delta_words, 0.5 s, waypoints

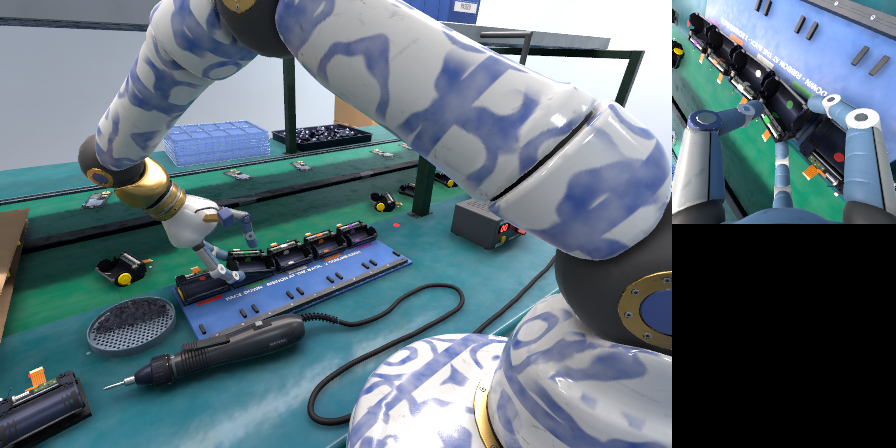R -168 343 552, 50 80 35, -66 61 -45, 60, tips 0 -34 146, 36 18 147, -36 17 146. Base. Camera 399, 1 44 90, 100 -3 0

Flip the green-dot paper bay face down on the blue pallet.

R right 6 up 17 away 3 tipnear 13 tipleft 17 close 15t500500500i492498499m509498498 B500500500
